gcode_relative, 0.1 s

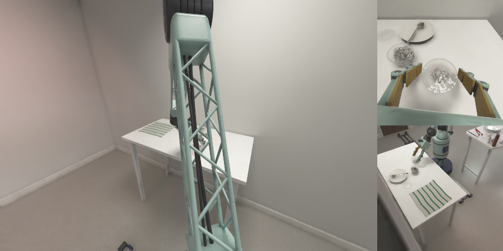R 397 -664 973, -9 -64 -77, -98 19 -4, 123. Base. Camera 25 129 1474, 45 -80 -39, -87 -49 0

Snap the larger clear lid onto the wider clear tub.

G91 G1 X0.0 Y0.0 Z2.4 A0.0 B0.0 C0.0 S100.1
